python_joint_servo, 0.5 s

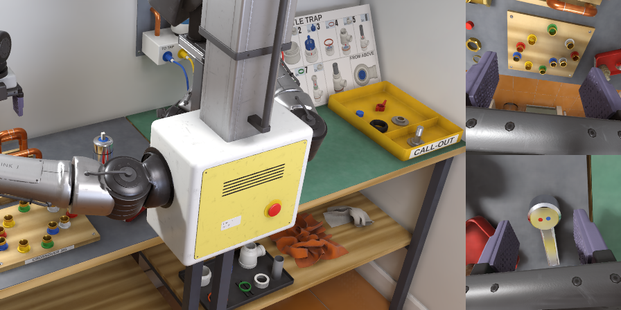R joints 107 17 -117 138 65 -75 127, 346 -47 65, 37 -1 -93, -1 -100 0, 64. L joints 114 68 -92 113 107 -105 47, 430 360 277, 0 0 -100, 0 -100 0, 94. Torso joints 385. Camera -998 779 1172, 65 -51 -56, -56 -82 11
right.servo_j([1.861, 0.288, -2.048, 2.413, 1.130, -1.317, 2.214])
right.gripper.move(0.064)
left.servo_j([1.997, 1.178, -1.598, 1.966, 1.870, -1.840, 0.826])
left.gripper.move(0.094)
torso.move(0.385)

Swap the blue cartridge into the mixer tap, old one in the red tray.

right.servo_j([1.788, 0.286, -2.103, 2.358, 1.035, -1.299, 2.193])
